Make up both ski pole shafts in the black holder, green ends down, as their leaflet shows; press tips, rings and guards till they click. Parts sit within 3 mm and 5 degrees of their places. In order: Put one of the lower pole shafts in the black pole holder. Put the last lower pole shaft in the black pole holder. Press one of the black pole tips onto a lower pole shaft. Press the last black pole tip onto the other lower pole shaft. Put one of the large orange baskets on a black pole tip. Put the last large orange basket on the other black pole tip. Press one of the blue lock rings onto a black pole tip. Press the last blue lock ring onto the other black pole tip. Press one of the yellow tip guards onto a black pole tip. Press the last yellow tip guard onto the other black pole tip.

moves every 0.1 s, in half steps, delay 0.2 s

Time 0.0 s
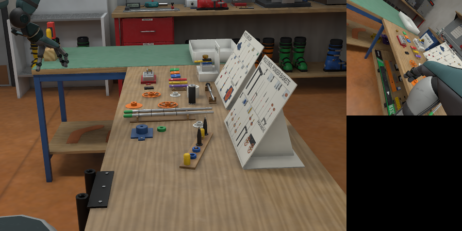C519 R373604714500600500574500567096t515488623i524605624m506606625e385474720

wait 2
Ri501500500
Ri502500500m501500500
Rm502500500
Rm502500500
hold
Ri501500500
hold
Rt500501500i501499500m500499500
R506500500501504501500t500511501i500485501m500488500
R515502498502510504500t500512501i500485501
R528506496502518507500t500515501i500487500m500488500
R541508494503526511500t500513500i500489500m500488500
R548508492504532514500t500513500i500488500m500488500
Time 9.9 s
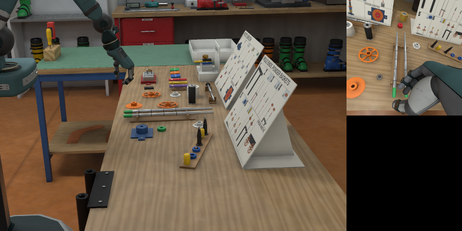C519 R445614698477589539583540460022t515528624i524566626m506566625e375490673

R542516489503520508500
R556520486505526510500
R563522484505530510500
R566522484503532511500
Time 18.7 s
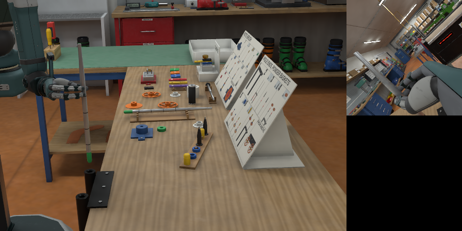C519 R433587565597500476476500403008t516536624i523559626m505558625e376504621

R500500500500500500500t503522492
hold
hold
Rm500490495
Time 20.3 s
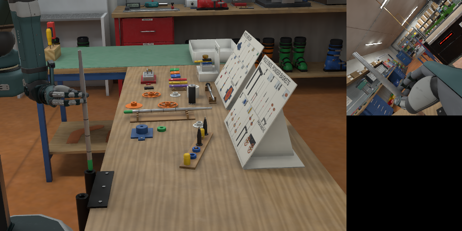C519 R433594564597498476476497403008t515536624i523559626m506558625e381511615

R501568499
R500588500
R500598500
R500600500
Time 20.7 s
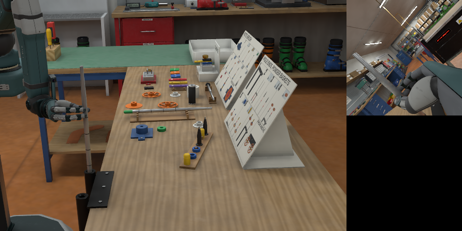C519 R433611564597498476476497403008t515536624i523559626m506558625e387525607

R499600499
R499600499
R499598499
R500588500501500501500
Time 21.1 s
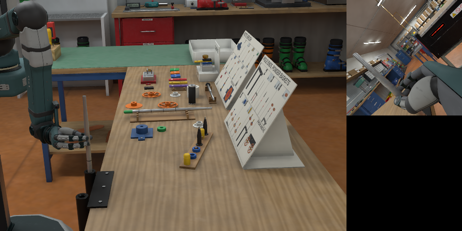C519 R433630564597497476476497403008t516535624i523559626m506558625e392547600

R501566499
R501544499
R500520497
R500506497
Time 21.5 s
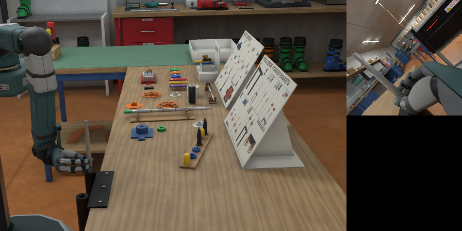C519 R432645564597498476476497403008t516536624i523558626m506558625e394562598

hold
hold
R501498499t503517494i498489496m500492496
Rt501506498i499496499m500497499
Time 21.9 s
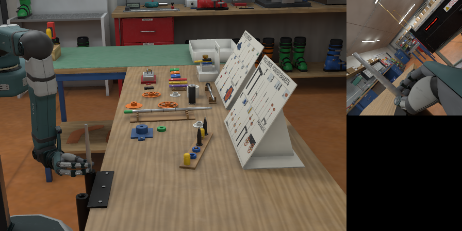C519 R432646564597498476476497403008t515535624i523558626m506558625e394562598

Rt500499500i500501500m500501500
Rt500497500i500503500m500503500
Rt500495500i500505500m500505500
Rt500491500i500510499m500510500
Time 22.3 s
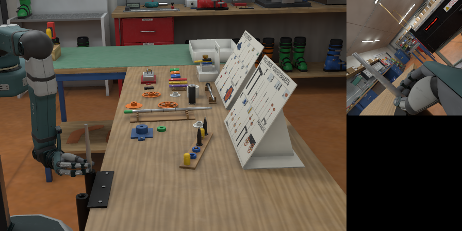C519 R433646564597498476476497403013t515533624i523561626m506560625e394562598

Rt500493500i501507499m500507500
Rt500496500
Rm501500500
hold
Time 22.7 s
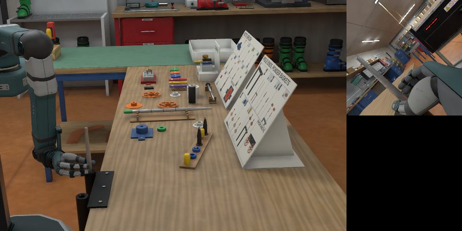C519 R433645564597498476476497403028t515526624i523568625m506568625e394562598

hold
hold
hold
R497498500t500501500
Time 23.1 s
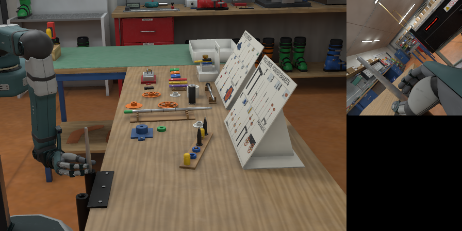C519 R433645564597498476476497403028t515525624i524568625m507568625e394562598

R483494504500502500500t500502500
R467488513500504500500t501510498i500496499m500496499
R451484536t500503500i500499500m500499500
R447480562503502500500t501510498i500496500m499495499
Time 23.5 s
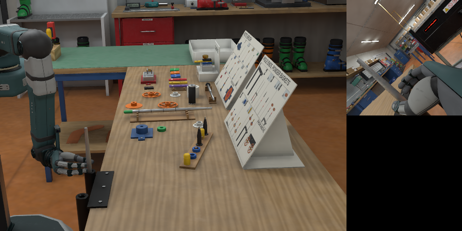C519 R429644565597498474474498403024t515528624i524568625m507567625e393561598

R455480583512496508500t499500500i500501500m499500500
R470478596519492515500t500507498i500496499m500496499
R491478602519484515500t499494501i500500501m500502501
R514480601515480511500
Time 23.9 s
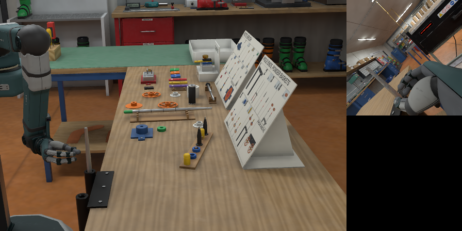C519 R419640582597506476476504403016t516534623i524565624m506564624e394555599

R532484596515476511500m500503501
R544486588516474512500i500501500
R552488579518474516500
R558490574518474522500t500499501
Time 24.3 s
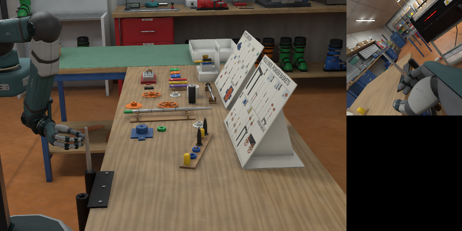C519 R425637604598518496493516401022t515529624i524566626m506566625e402546610

R559490569518474522500
R560488571517476523500
R562490569515476525500
R562490569514476526500
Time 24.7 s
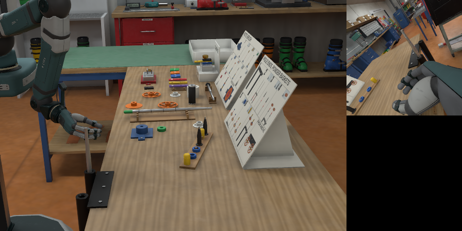C519 R436635618594531514506527404023t515528625i524566626m506566625e406529626

R563488570514476526500
R565488572513478528500
R565490572511478529500
R566490573512478532500
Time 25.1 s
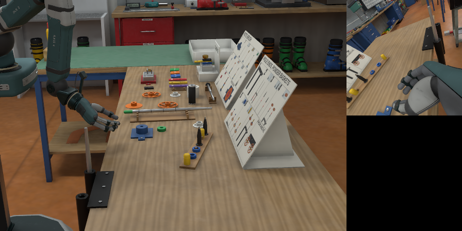C519 R449634633582546534516539409023t515528625i524566626m506566625e402513642

R568488574510478531500
R569488576509480532500
R570490577507480534500
R569490579506482532500
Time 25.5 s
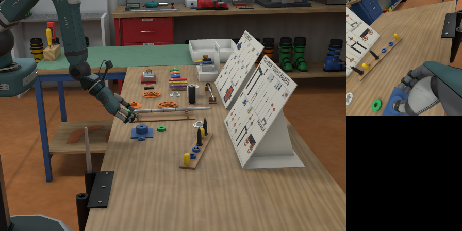C519 R462632650564559549519549415023t515528625i524566626m506566625e396504654

R569490579505482534500
R572490581505482534500
R574490583502484534500
R572492584502486534500
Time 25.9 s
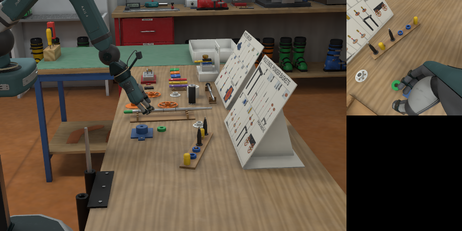C519 R477630667541570558517557420023t515528625i524566626m506566625e398505662

R572494584500486535500
R575496584499486534500
R575502584497488533500
R569510579497490530500
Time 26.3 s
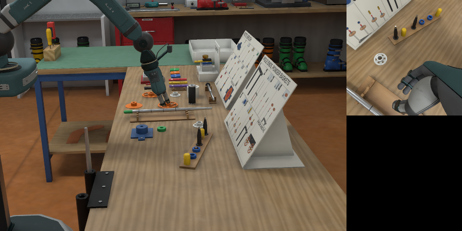C519 R492629685515578561510561421023t515528625i524566626m506566625e408517670

R550518556497492521500
R528522531498496511500
R511514512499498504500
hold
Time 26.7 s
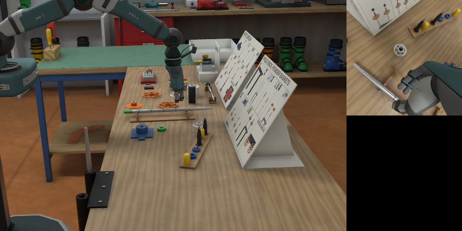C519 R502633697498580560504560420023t515528625i524566626m506566625e419536677

hold
R501498499
R503502500
R503520503
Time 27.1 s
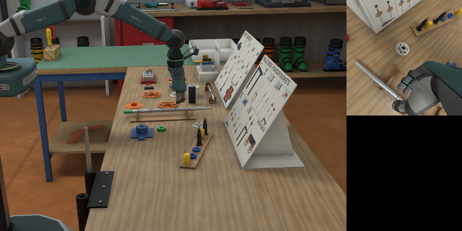C519 R502633698497580560504560420023t515528625i524566626m506566625e419537677

R500538506500498500500
R500552508
R499556510500498500500
R499546513500496500500
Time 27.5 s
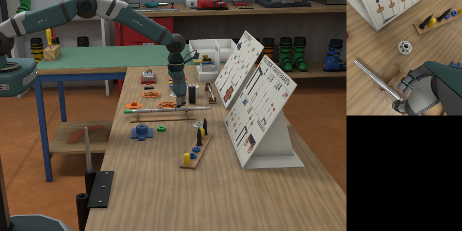C519 R503641699496580560505560420023t515528625i524566626m506566625e421542678

R499530513
R500512508
hold
hold
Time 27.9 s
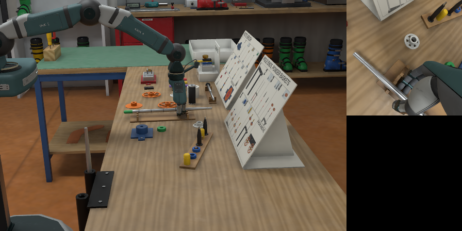C519 R502648701495580560506560420023t515528625i524566626m506566625e422547679

hold
Rt500506500i500495500m500496500
hold
Rt500506500i500494500m500495500
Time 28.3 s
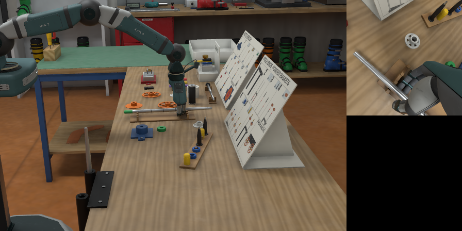C519 R502648702495580560506560420019t515530625i524564626m506564625e422547679

Rt500506500i500494500m500495500
Rt500505500i500494500m500495500
Rt500501499i500499499m500498500
Rt501510496i499495498m500497498
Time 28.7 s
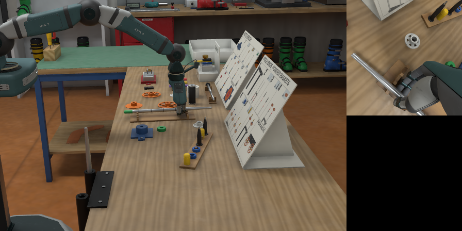C519 R502648701495580560506560420011t515534625i524560626m506560626e422547679

Rt502519492i498491496m500493496
Rt503525490i498488496m499490495
Ri498487495
R500490500t503522491
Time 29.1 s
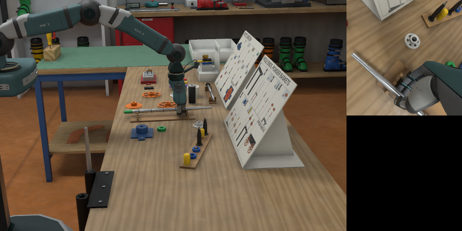C519 R502648702495580560506560420008t515536624i524559626m507560625e422547679

R500474500
R498454496
R498440490500500497500
R497434470501504493500
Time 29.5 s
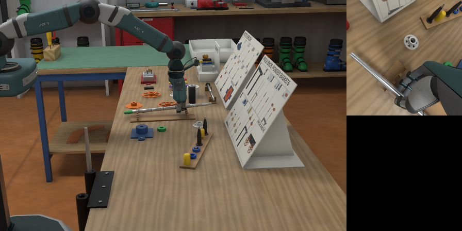C519 R502642701496580560506560420008t515537624i525559625m506560625e421543679

R494432441502510486500
R490436418503512481500
R490440410502514480500
R488446409500514479500
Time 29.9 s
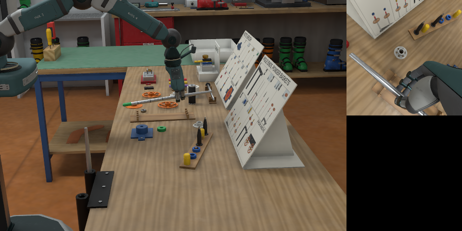C519 R502628690507579561508561421008t515537624i525559625m506560625e415527673

R488450406500516479500
R484452405500516479500m500489495
R479454403499516477500
R477458403497516476500
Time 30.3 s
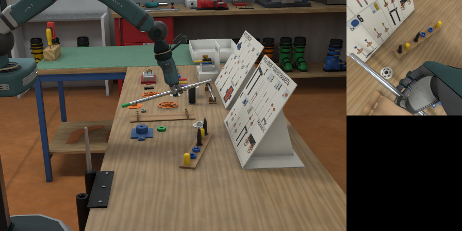C519 R500617670527576560508560420008t515537624i525559625m506560625e405513663

R474460401496516478500
R471464401496516478500
R467466403496518478500
R464466403496518478500
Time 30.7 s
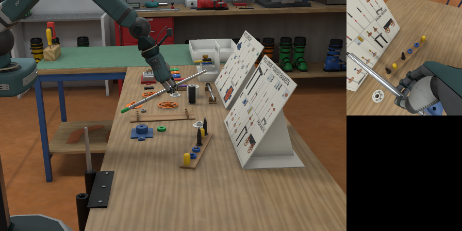C519 R495608649547570554509556418008t515537624i525559625m507560625e395503656

R464468403493518478500
R462470401493518478500
R462472401492518479500
R461472403490518478500
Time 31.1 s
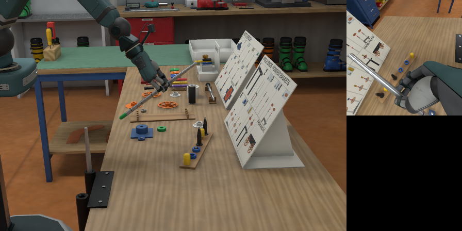C519 R488600626567561541507551414008t515537624i525559625m507560625e386497651

R460472402490518478500
R457474402489520479500t504521492m499488494
R457474402489520479500
R457476404486520479500
